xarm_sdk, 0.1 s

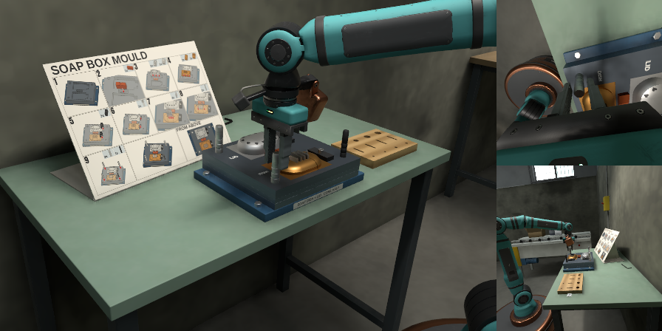R 492 243 934, 0 -1 -100, 100 -10 0, 29. Camera -72 929 1332, 62 -66 -42, -72 -69 3
arm.set_servo_cartesian([492.3, 243.2, 934.3, -179.8, 0.3, 84.3])
arm.set_gripper_position(225)

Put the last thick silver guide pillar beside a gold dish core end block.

arm.set_servo_cartesian([492.3, 243.3, 952.1, -180.2, 0.1, 84.3])
arm.set_gripper_position(341)
